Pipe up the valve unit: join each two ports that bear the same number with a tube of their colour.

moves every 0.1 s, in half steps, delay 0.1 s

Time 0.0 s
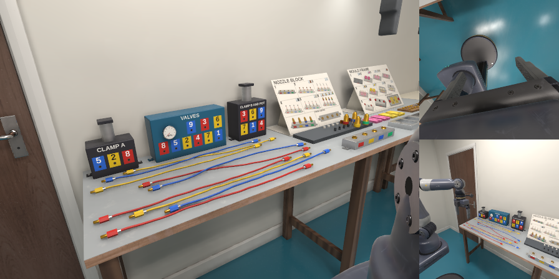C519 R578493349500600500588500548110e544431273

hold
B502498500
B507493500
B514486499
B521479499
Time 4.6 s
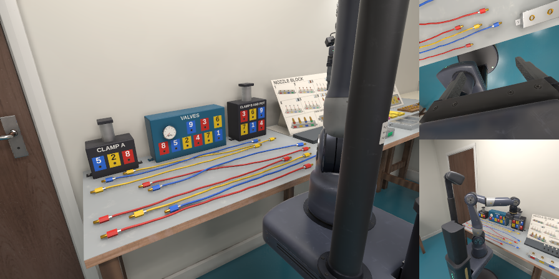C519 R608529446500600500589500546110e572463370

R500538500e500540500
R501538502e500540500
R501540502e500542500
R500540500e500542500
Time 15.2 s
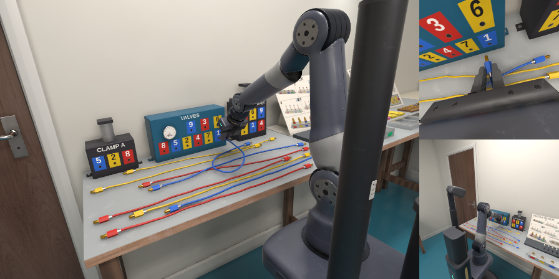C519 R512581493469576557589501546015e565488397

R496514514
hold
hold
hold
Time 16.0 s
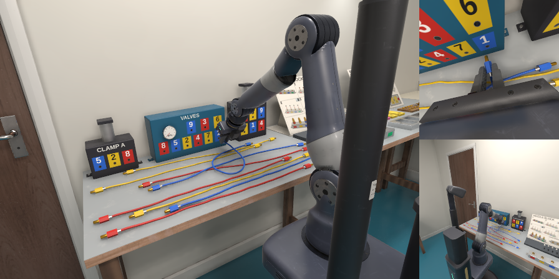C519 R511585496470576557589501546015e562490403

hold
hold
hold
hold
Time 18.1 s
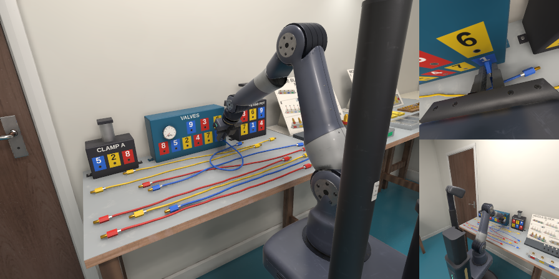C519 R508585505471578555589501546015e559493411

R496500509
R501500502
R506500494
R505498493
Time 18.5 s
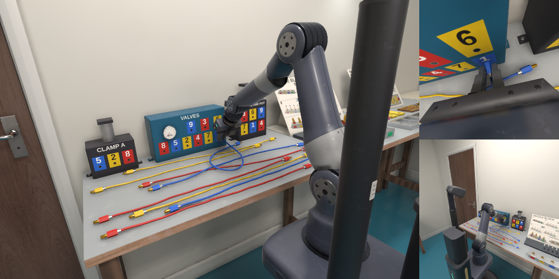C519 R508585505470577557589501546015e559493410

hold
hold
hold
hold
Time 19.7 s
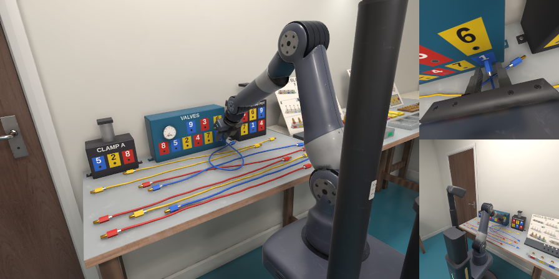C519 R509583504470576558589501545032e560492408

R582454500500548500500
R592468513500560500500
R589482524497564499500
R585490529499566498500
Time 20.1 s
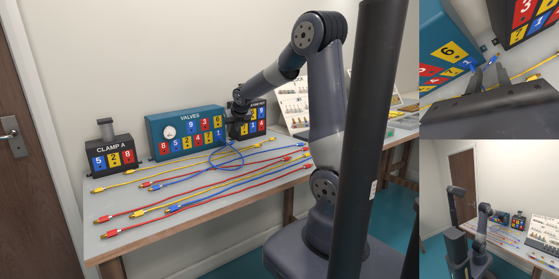C519 R525574503489576564599501517032e565489400

R579496527499566498500
R576500526500566500500
R577504528500568500500
R579510527499568498500
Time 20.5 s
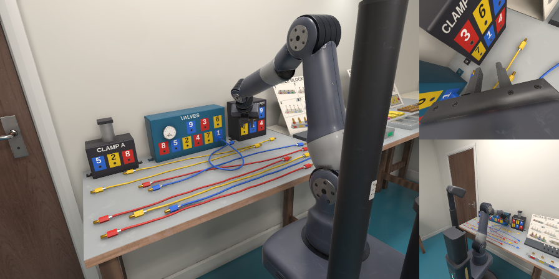C519 R542573509520577561595501468032e563491405

R579516527499566498500
R582528528500564500500
R584540527500560500500
R565548519500544500500
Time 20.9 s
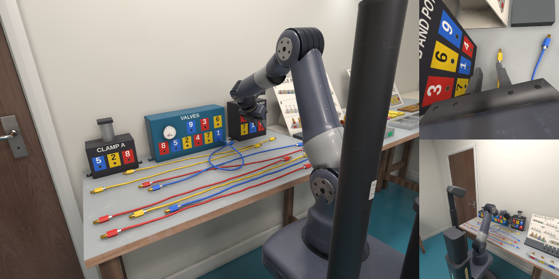C519 R562578516550577540563500422032e560498422

R540546510502524499500
R518526504502510499500
R505508502
hold
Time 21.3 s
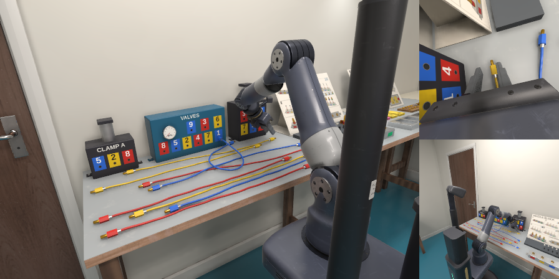C519 R569585518556577532549500413032e560502428

hold
R502508495500500500500
R504520491
R504528491499502498500
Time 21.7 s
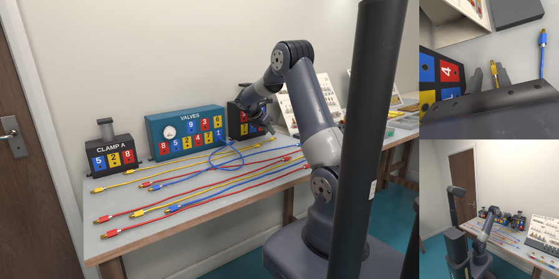C519 R569586518556577532549500413032e560502428

R503528494499504498500
R503524496
R503518496
R502508499
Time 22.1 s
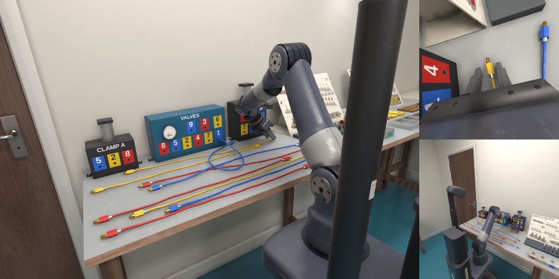C519 R570592517557576530547500412032e559504430

hold
hold
hold
R501498497498500501468
hold
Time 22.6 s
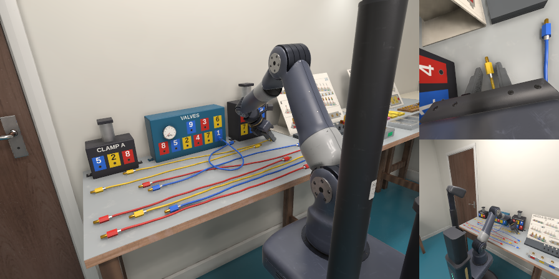C519 R570594517557576530547500412032e559504431

hold
hold
hold
hold
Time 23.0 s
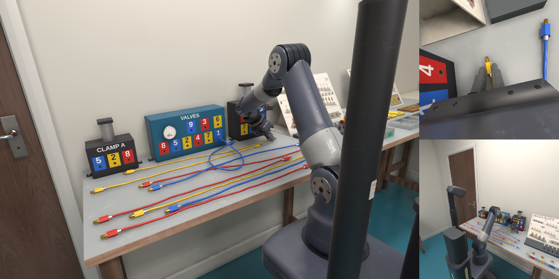C519 R570594517557577530547499412015e559504431

R500490500503496501500
R497472499503488501500
R494456497500472500500
R487450493500454500500
R483456489500442500500
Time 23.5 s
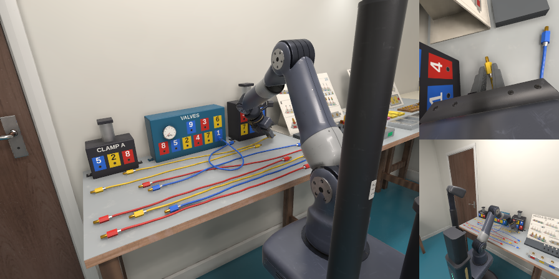C519 R569588517553576536557500418015e560500426

R475466484500438500500
R470474483500436500500
R469482481500436500500
R468488479500438500500
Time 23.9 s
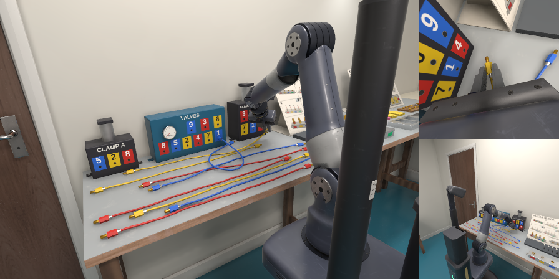C519 R564581514532576556588499452015e566492412

R465492478499438503500
R467494482498440501500
R469498485500444500500
R469502490502450499500
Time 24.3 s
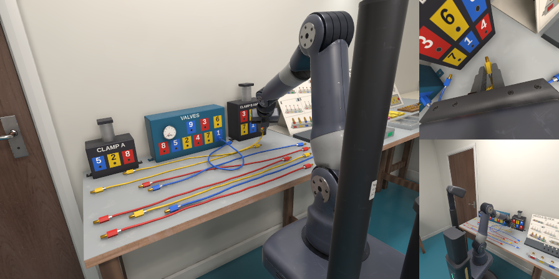C519 R556579510502577564600500496015e571489402

R466506496502452499500
R463514503500450500500
R463518511500458500500
R467522523500472500500
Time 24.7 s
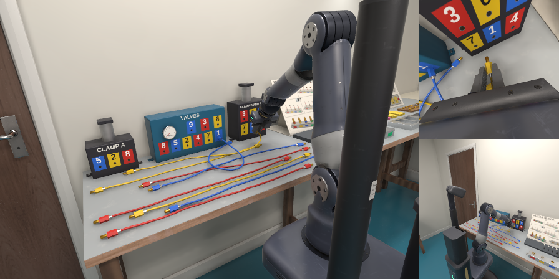C519 R548581509478576561594500534015e572489404

R475520521500486500500
R488510511
R497500502
hold
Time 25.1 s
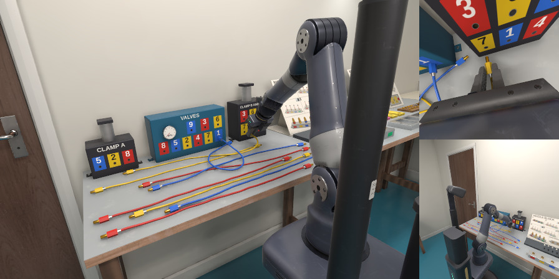C519 R543585513470576557589500546015e571492411

hold
R499498507500498500500
R499498514
R498498517497498499500
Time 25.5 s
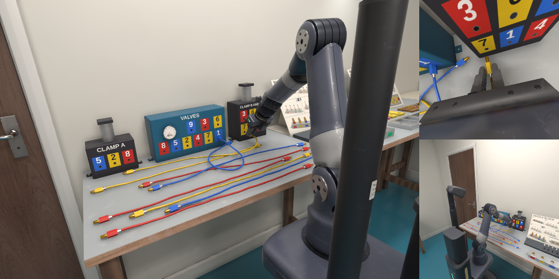C519 R543584515470576557588500547015e571492412

R497498515
R496498514
R494498510
R494500510
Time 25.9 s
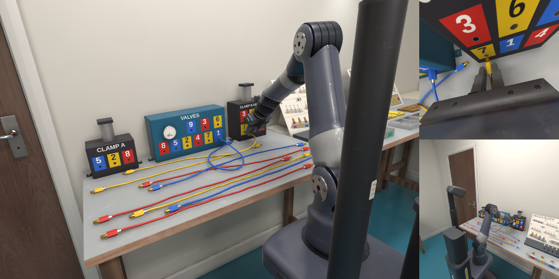C519 R542584518470577556588500547015e571493414

R494500510
R493498513
R491498517
R488498523503498501500
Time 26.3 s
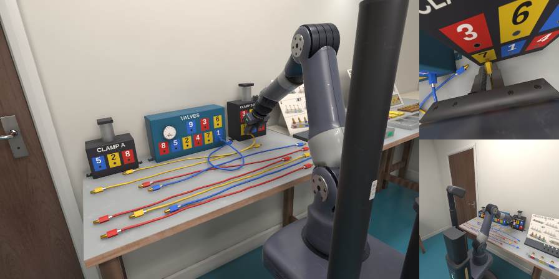C519 R541584520470577556588500547015e570494416

R487498526
R484498529
R485498527
R483498528
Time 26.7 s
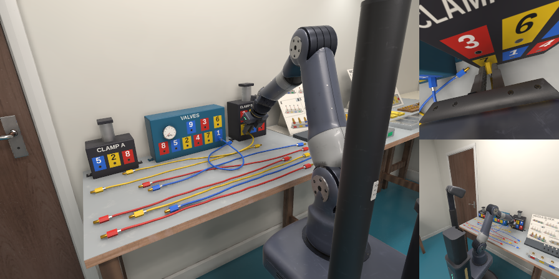C519 R540584522471579554588500547015e569495418

R485498527
R489498517
R495498507
R500498500
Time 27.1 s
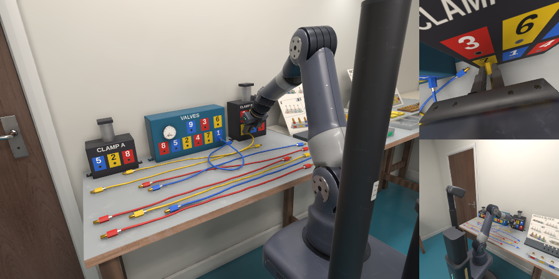C519 R540584522471579555588500547015e569495419

R502498492
R502498492
hold
hold
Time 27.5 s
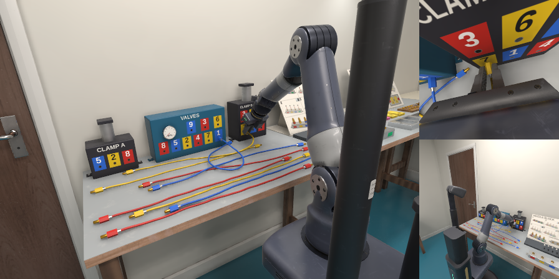C519 R540584522470576557588500547015e569494417

R502498495498500501510
R500498496498500501507
R500496500
R500494500
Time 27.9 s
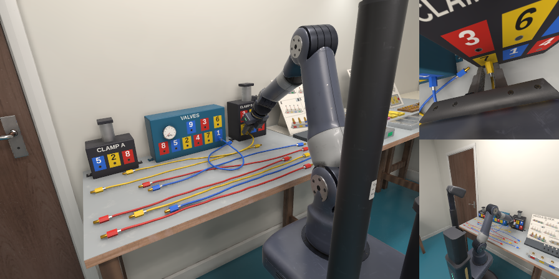C519 R540584521470577556588500547022e570494417

R505482488
R505466476500502500500
R487452459500512500500
R463450445499522498500
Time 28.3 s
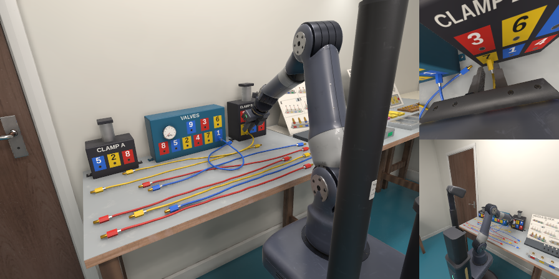C519 R540579518471577557589500546022e570493414

R446462443499530498500
R439480452498534501500
R433488457498536501500
R431494458497540499500
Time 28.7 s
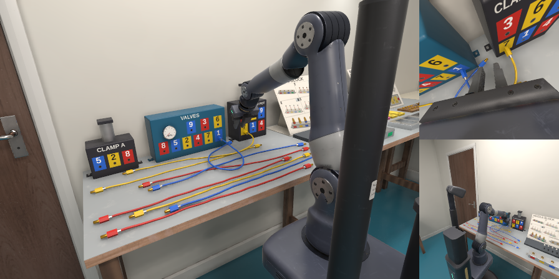C519 R526572505488578562598500520022e566489401

R429498459498544501500
R423506456498548501500
R419518453498550501500
R425536455498546501500
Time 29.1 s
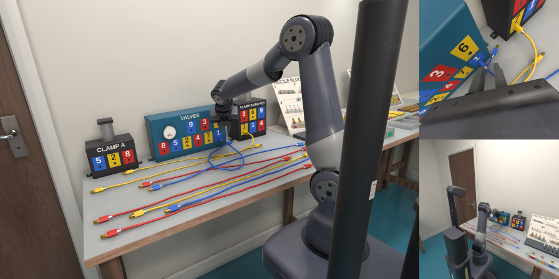C519 R511573497507578562599499490022e558490401

R437552462498538501500
R459554475498524501500
R478544485499512503500
R493524492
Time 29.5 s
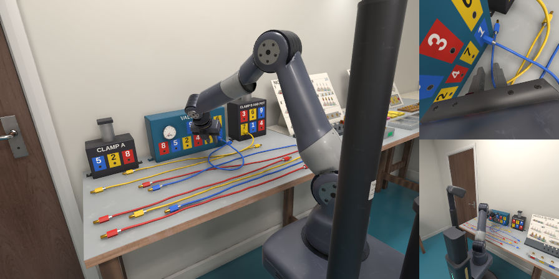C519 R498584490522579558594500466022e542497407

R501508497
R503500501500500500500
hold
hold
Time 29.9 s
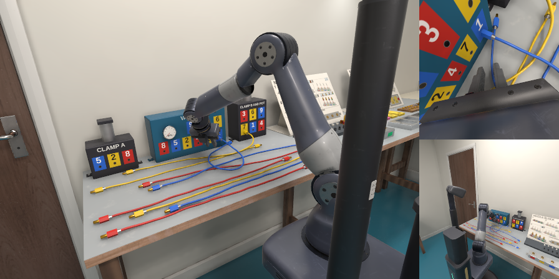C519 R498586489522579557594500465022e542498408

R504508503497504502500
R507520505495510503500
R508530507495512503500
R506534503495508503500
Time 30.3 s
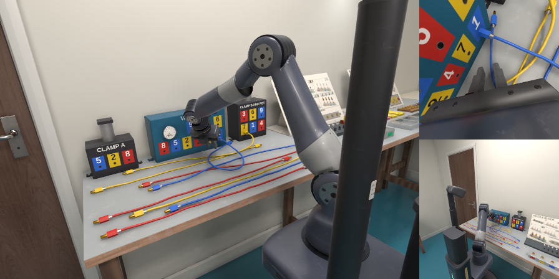C519 R499589490523581554592500461022e541499409

R505526502497504502500
R504518500
R502508499
hold
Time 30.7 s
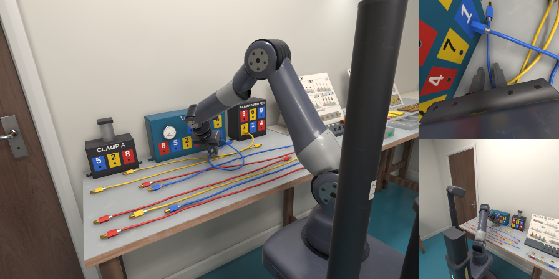C519 R500594491524582552591500458022e539501412

hold
R502498499500500500497
hold
R502500499500500500497
R502500499500500500497
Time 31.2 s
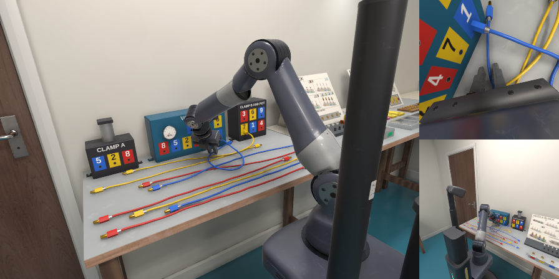C519 R500594491524582552591500458017e539501412

R502498499500500500497
R502498499500500500497
R502498499500500500497
R502498499500500500497
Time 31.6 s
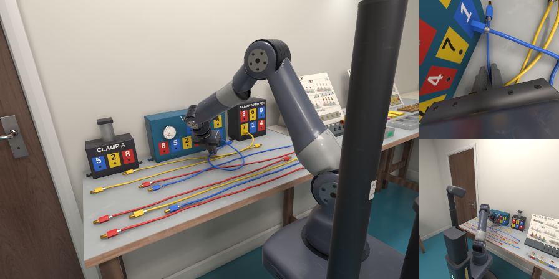C519 R500594491524582552591500458011e538501412

R503498501500500500497
hold
R502500499500500500497
hold
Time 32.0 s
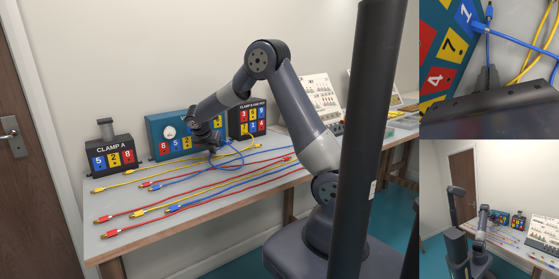C519 R500594491525582552591500458005e539501412

hold
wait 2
R502498499500500500507
hold
hold
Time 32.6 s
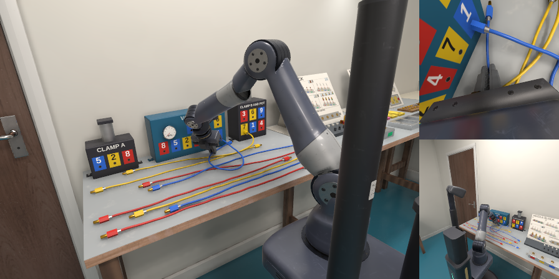C519 R500594491525582552591499458005e538501412

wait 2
R496490489
R485480474
R476476456
R469476444
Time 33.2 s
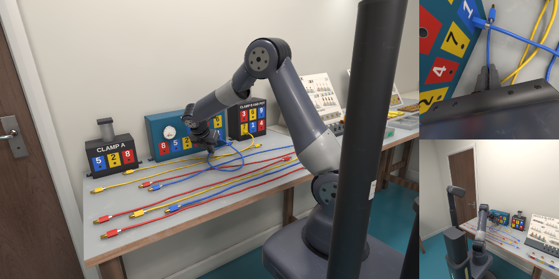C519 R497591487525582552591499458005e538500410

R464474431500492500500
R463472425500480500500
R468472431498464501500
R479472441498448501500
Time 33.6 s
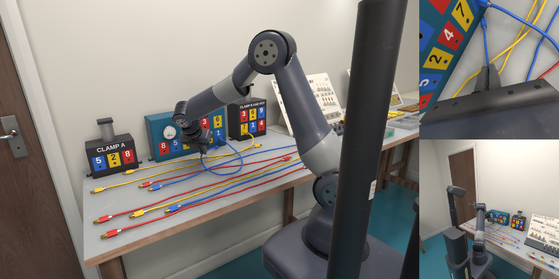C519 R489586472519582555595499468005e539497402

R484472447499440503500
R489474451500440500500
R491478455500440500500
R494480456498442501500
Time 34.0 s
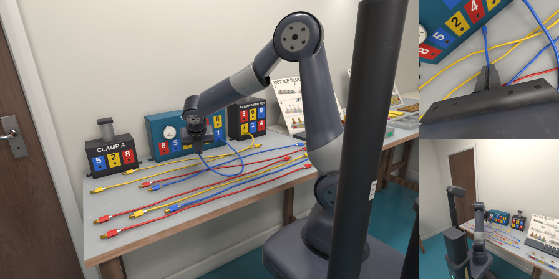C519 R485580459490582557598499518005e554489391

R498482455498442501500
R498484455500440500500
R500486454500440500500
R503490452500440500500
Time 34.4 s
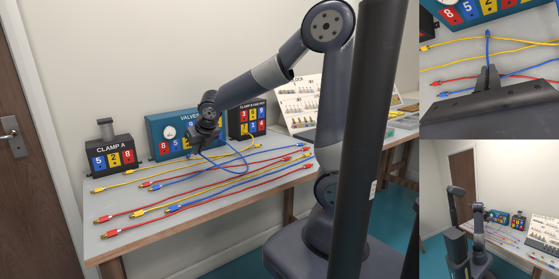C519 R484577449466582546581500559005e567486385

R506498449500440500500
R508508445500440500500
R513528445500442500500
R520546450500448500500
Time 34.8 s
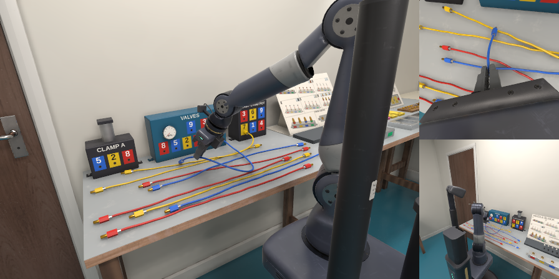C519 R485579437449582527547500588005e574486381

R523556464500468500500
R522556481
R516548491
R512534498
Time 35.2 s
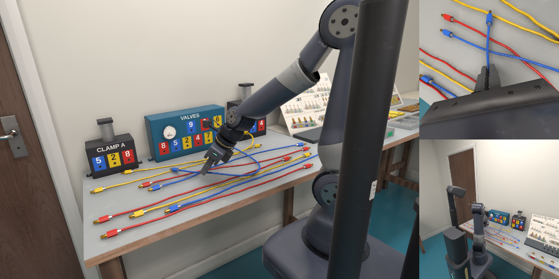C519 R489590432446582519534500594005e572486382

R507516501
R503504501
hold
hold
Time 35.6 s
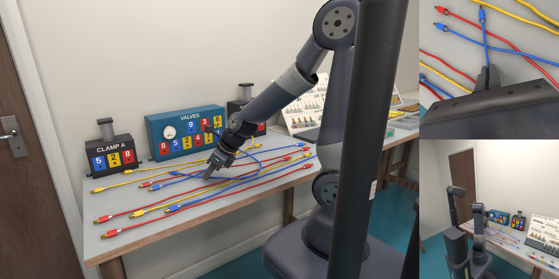C519 R490593432446582519534500594005e570486384

R502498499502500499516
hold
hold
R501500502
R499496503
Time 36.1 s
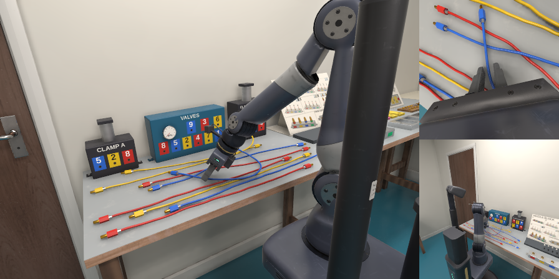C519 R490593432446582520534499594021e570486384

R490478506
R476460511499502503500
R451448523500506504500
R426448536502510508500
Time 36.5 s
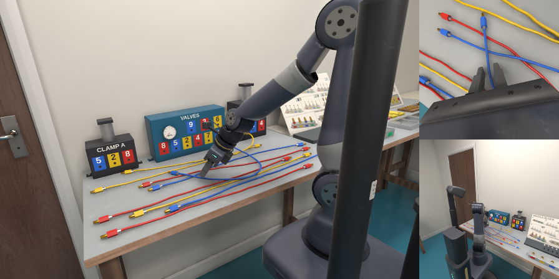C519 R487589433446582520535500594021e571486383

R408470544505512509500
R408498544505512509500
R426516536502510508500
R450522525
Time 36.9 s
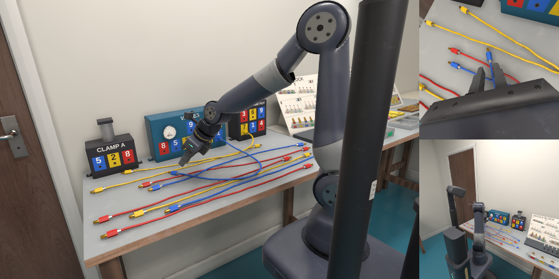C519 R469582442444578527543499590021e560488389

R476514514501502502500
hold
R502498499
hold
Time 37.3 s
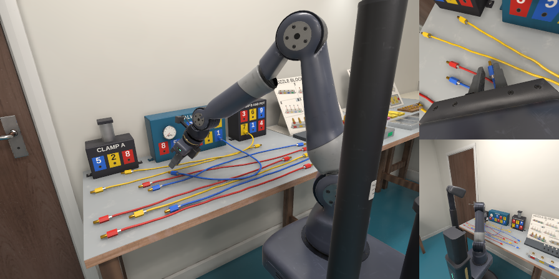C519 R462586446443577529545500589021e553490393

R502502499
R503510501501500502500
R501520502501502502500
R501528502
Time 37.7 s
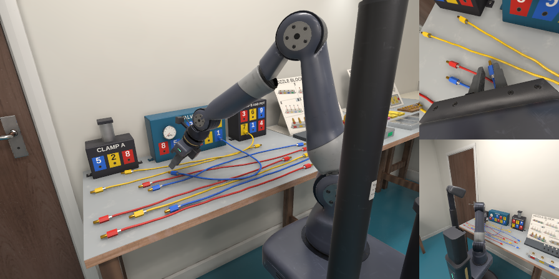C519 R462587445443577529545500589021e553490393

R503530501
R503524501
R503518501
R502508499
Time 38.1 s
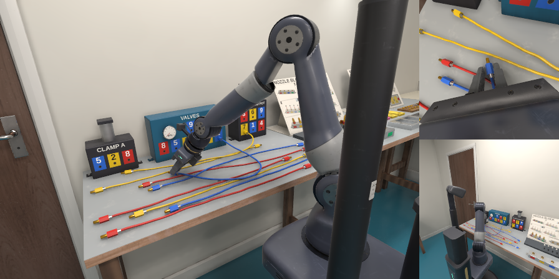C519 R462593446443576530546500589021e549492396

hold
hold
hold
R503500501500500500479
hold
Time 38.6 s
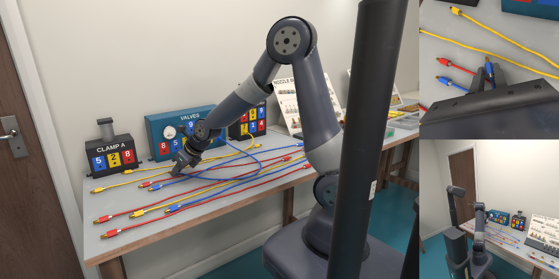C519 R462594446443576530546500589021e549492396

hold
R502498499
hold
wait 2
R503480501
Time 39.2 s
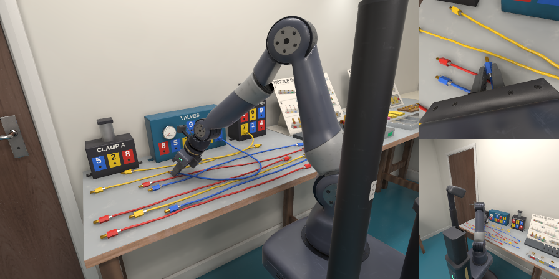C519 R462594446443576530546500589015e549492396

R507458501
R512434505500504500500
R517420511501508502500
R530416520501510502500
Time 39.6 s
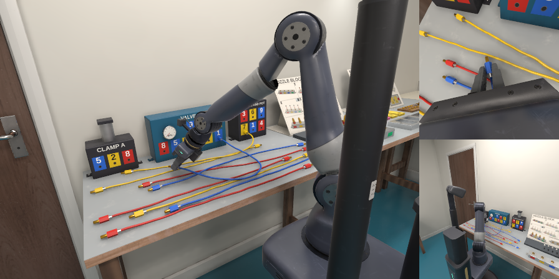C519 R463586446443576531547500588015e554490393

R545418528501510502500
R561430535500512500500
R573442542500514500500
R581456547501514502500
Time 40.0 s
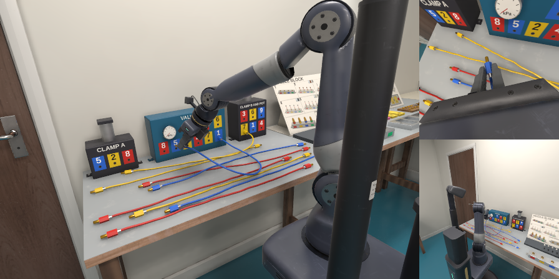C519 R473568452445576535554500584015e566487386

R583466546501514502500
R585474546501516502500
R588478547501516502500
R589484549502518499500
